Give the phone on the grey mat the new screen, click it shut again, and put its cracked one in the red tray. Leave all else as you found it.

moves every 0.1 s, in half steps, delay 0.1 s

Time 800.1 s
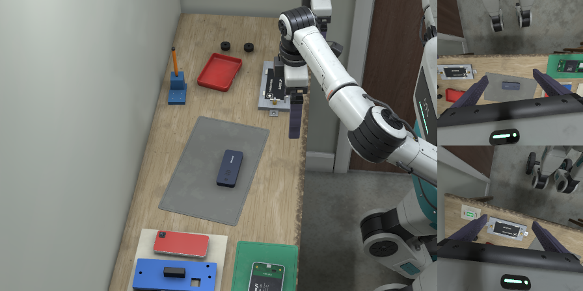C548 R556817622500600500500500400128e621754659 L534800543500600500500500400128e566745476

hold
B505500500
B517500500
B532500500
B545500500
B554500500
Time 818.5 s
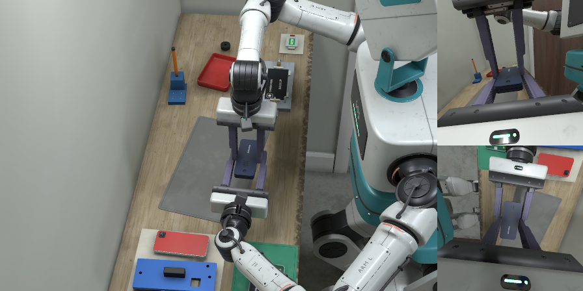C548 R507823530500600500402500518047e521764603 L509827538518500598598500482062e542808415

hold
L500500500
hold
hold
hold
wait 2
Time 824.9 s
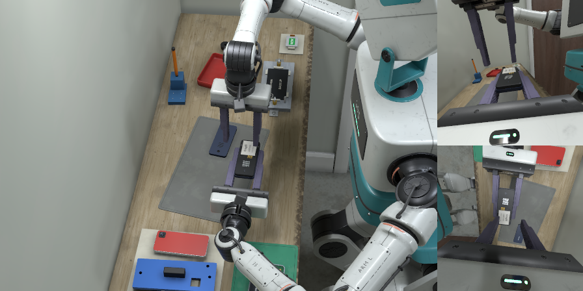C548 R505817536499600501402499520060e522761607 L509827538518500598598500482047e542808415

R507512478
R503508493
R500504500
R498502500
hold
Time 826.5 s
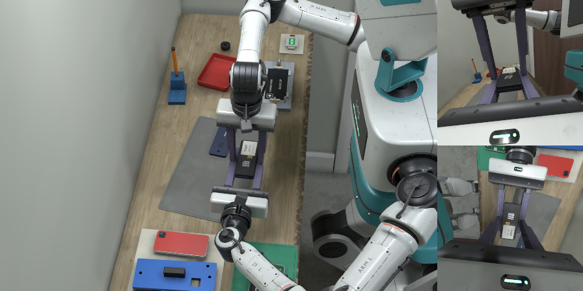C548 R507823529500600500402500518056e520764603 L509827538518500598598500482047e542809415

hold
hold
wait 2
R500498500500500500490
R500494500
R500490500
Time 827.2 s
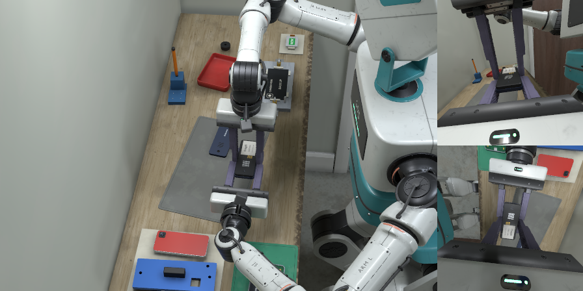C548 R507823529500600500402500518045e520764603 L509827538518500598598500482047e542809415

R500484500
R500480500
R500478498
R500474498
R500470498
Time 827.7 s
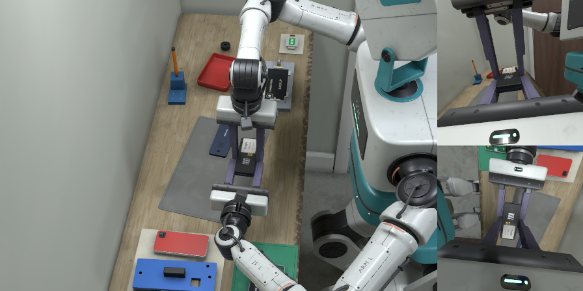C548 R507820529500600500402500518045e521763602 L509826538518501598598500482047e542808414

R500482502
R500488502
R500494500
hold
R500500500
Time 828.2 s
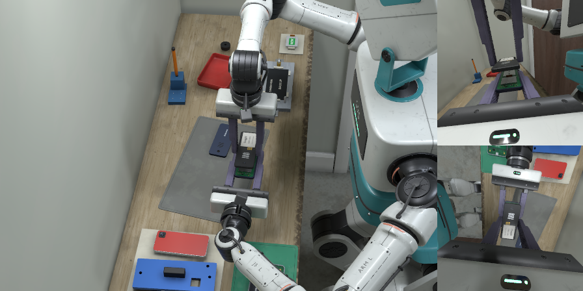C548 R507815529500600500402500518045e522761602 L509827538518500598598500482047e542809415

hold
R498500500
R481502506
R458502512500504500500
R431502520500506500500
R413502524500506502500
R405502526500508502500
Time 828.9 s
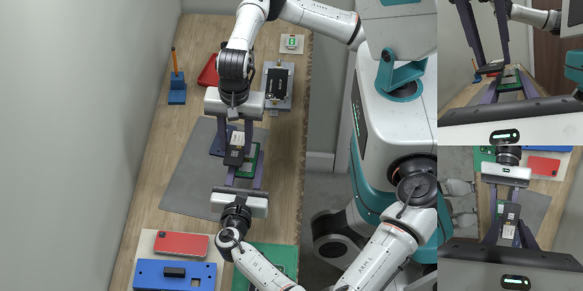C548 R498816532500600500402500520045e521762602 L509827538518500598598500482047e542809415

R403502526500508502500
R403506526500508502500
R409514525500508502500
R425532521500506502500
R442554515500504502500
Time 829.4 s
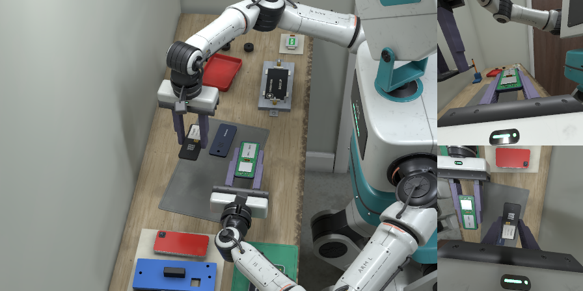C548 R473817539501600500404501528045e519765595 L509827538518500598598500482047e542808415

R467578508
R484592504500502502500
R496598501
R500596500
R500582500
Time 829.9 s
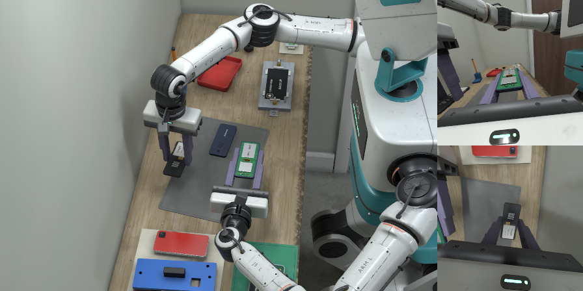C548 R465838541500600501405500530045e517776594 L509827538518500598598500482047e542808415

R500562498
R500540498
R500522500500500500512
R500510500
R500502500
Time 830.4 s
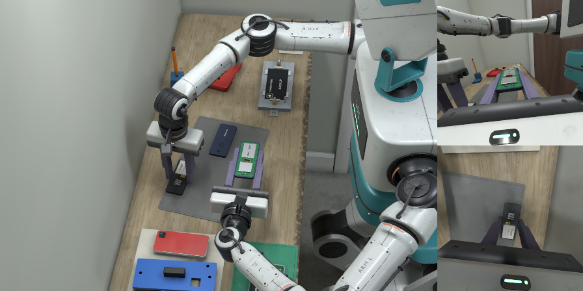C548 R465854541500600501405500530045e516784595 L509827538518500598598500482047e542808415

hold
hold
hold
R500476500
R500448500
R500420500
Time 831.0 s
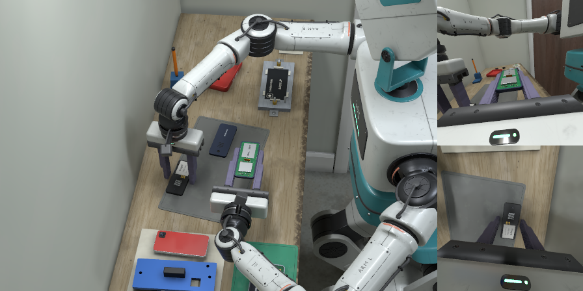C548 R465852541500600501405500530057e516783595 L509827538518500598598500482047e542809415

R502404500
R504396499
R507398496
R523412491500498500500
R541430482500496500493
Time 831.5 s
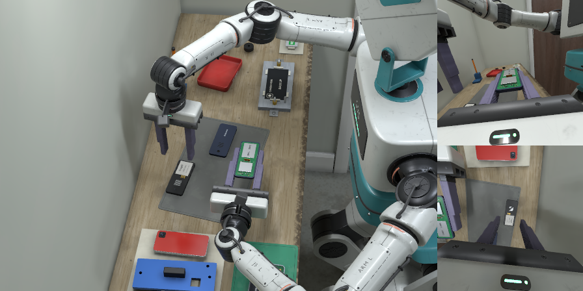C548 R465827540500600500405500530057e518771593 L509827538518500598598500482047e542809415

R567458470500494500500
R586482462500492500500e509478523
R595498460500492500500
R597502459500492498500
R597504457500492498500
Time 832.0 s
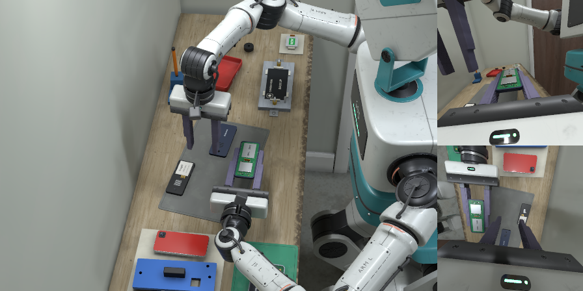C548 R484817532499600500403498524050e520763597 L509827538518500598598500482047e542809415

R593504458500492498500
R573506469500494498500
R547510481500496498500
R524512488 L500500500
R507510496
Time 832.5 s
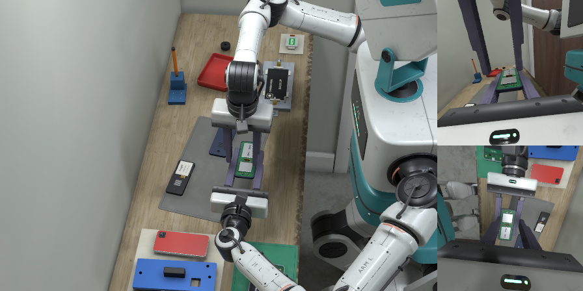C548 R505818524499600501402499518050e520762596 L509827538518500598598500482047e542809415

R500506500
hold
hold
hold
R500508500498500498491
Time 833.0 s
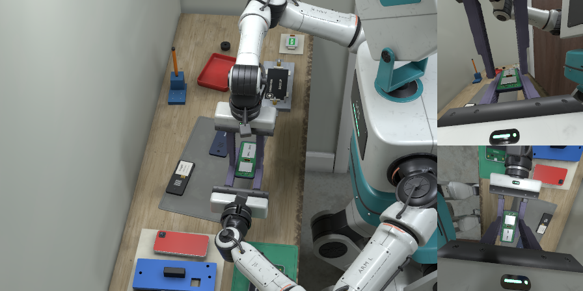C548 R506820523499600500402499518050e520762596 L509827538518500598598500482047e542809414

R500516500
R500518500500500498500
R500514498
hold
R500502500
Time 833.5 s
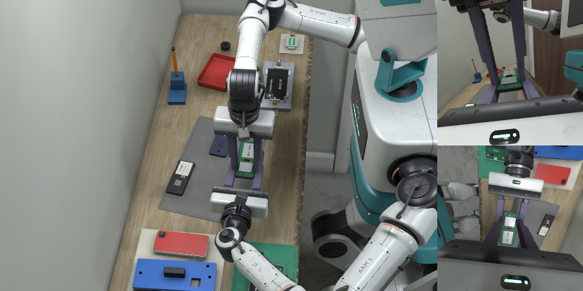C548 R506823523501600499402501518041e520765597 L509827538518500598598500482047e542809414

R500500502500500500485
hold
hold
R500500500
R500500500500500500496
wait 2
R500496500
R500492500
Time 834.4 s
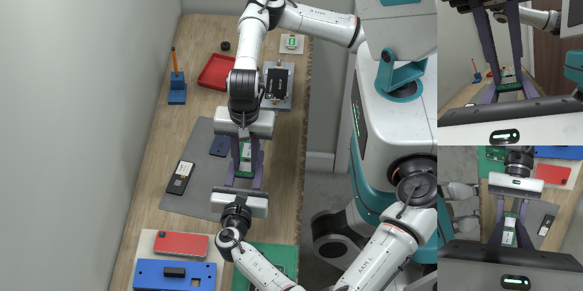C548 R506823523501600499402501518029e519765597 L509827538518500598598500482047e542809415

R500486500
R500482500
R500476500
R500476500
R500484500
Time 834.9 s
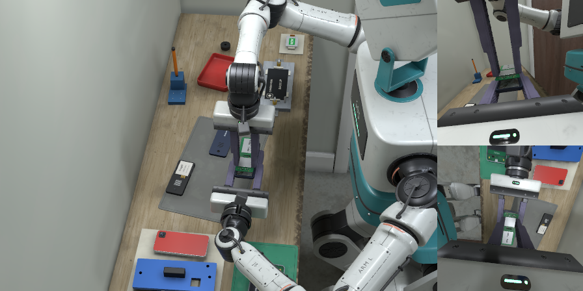C548 R506818523501600499402501518029e520763596 L509827538518500598598500482047e542809414

hold
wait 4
R500502500
hold
hold
hold
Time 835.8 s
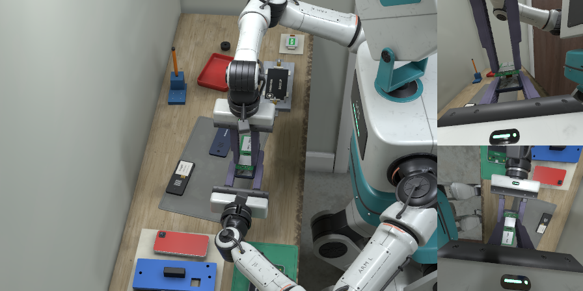C548 R506817523501600499402501518029e520762596 L509827538518500598598500482047e542809414

R477500505500504502500
R451502511500506502500
R426504519500510500500
R411506522500512500500
R411520522500512502500
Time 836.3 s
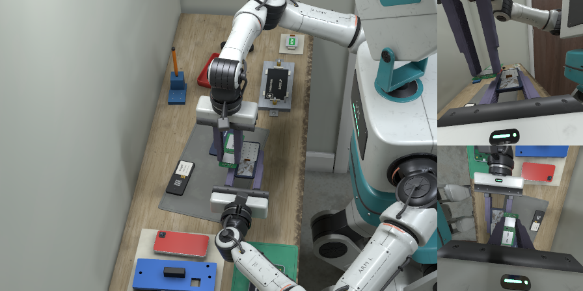C548 R494818526501600499403501524029e520763596 L509827538518500598598500482047e542809414

R422540520501510504500
R447566512
R473588506500502502500
R488600503
R496602501
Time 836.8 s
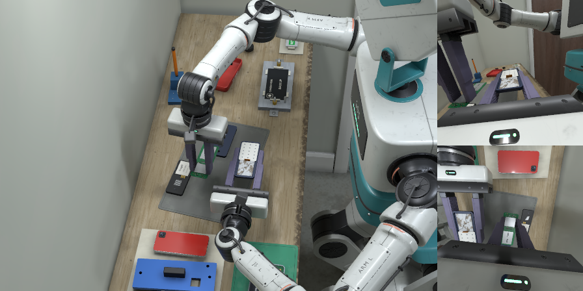C548 R479834530500600500404500530029e518771594 L509827538518500598598500482047e542809414

R500588500
R502570500
R502546500
R500526500500500500513
hold
